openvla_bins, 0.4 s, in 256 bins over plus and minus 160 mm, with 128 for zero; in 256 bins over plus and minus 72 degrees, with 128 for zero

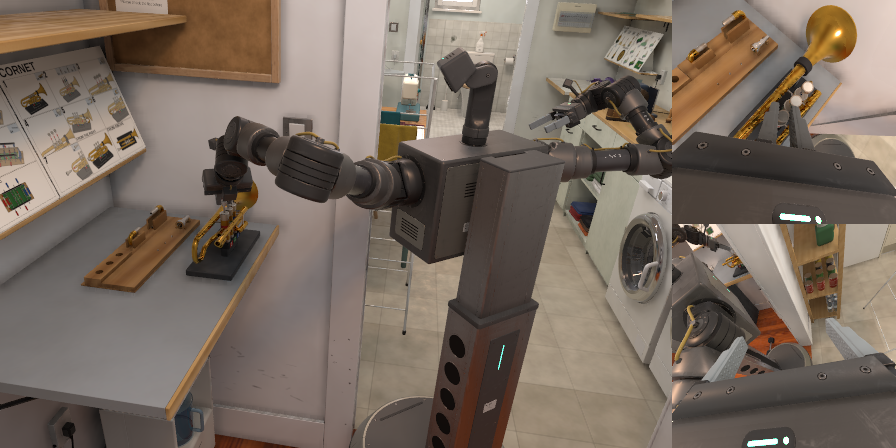R 650 -308 1644, -89 45 9, -3 -26 97, 110. L -285 -63 1316, -28 41 87, 93 -10 35, 16. Base. Camera 699, 5 -90 -43

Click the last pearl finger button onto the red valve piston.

128 128 128 128 128 128 255 128 132 131 128 128 128 0 128 128 128
